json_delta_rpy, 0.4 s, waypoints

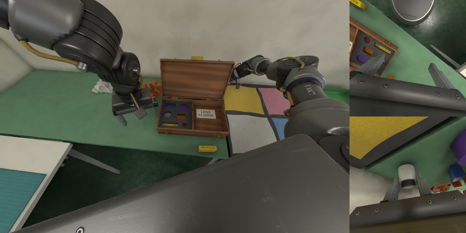R 676 -495 40, 43 48 -77, -75 66 0, 39. L 386 29 246, 0 0 -100, 0 100 0, 110. Base. Camera 119 -21 612, 54 -17 -83, -29 -96 0

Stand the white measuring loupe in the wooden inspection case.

{"right": {"position": {"x": -30.9, "y": -24.6, "z": 43.9}, "rotation": {"roll": 0.4, "pitch": 0.4, "yaw": 0.0}, "grip": 0.00}, "left": {"position": {"x": -0.5, "y": 0.1, "z": 0.2}}}
